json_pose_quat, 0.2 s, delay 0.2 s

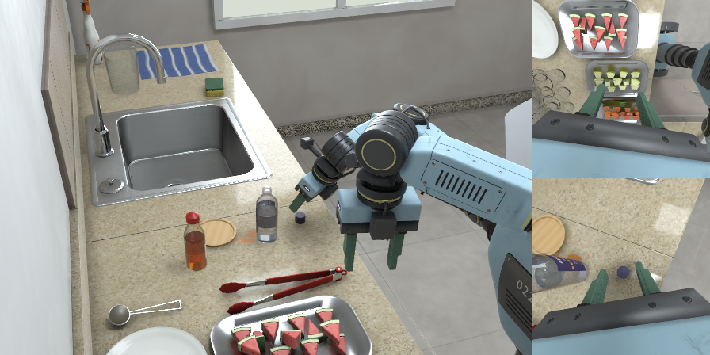R 359 -489 1011, 27 -41 -87, -84 -55 0, 49. L 428 -7 1249, 0 0 -100, -97 23 0, 55. Camera 772 580 1841, -24 -80 -55, -96 29 0
{"right": {"position": [0.359, -0.489, 1.011], "rotation": [0.119, 0.851, -0.459, 0.224], "gripper": 0.049}, "left": {"position": [0.428, -0.007, 1.249], "rotation": [0.002, -0.619, 0.785, 0.000], "gripper": 0.055}}

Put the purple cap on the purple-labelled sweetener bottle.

{"right": {"position": [0.360, -0.489, 0.980], "rotation": [0.123, 0.851, -0.458, 0.225], "gripper": 0.043}}
